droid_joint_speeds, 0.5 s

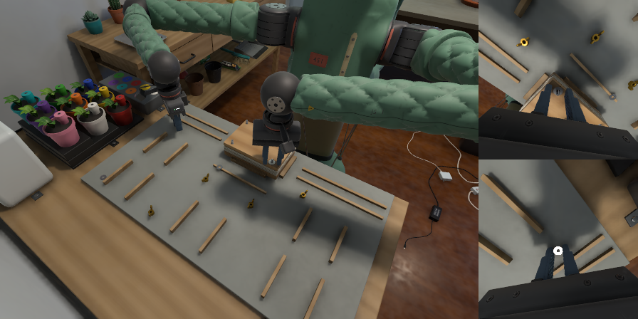R joints 96 81 -92 131 93 -92 -89, 547 -412 24, 0 0 -100, -65 -76 0, 17. L joints 107 25 -99 115 103 -82 -73, 615 -60 77, 0 0 -100, 33 -95 0, 26. Torso joints 454. Camera 1068 39 598, -60 -26 -75, -40 92 0

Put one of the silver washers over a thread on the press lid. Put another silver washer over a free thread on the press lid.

[0.25, -0.15, 0.07, 0.06, 0.27, -0.18, 0.22, 0.86, 0.08, -0.14, 0.02, -0.15, 0.11, -0.01, 0.38, 0.76, -0.001]
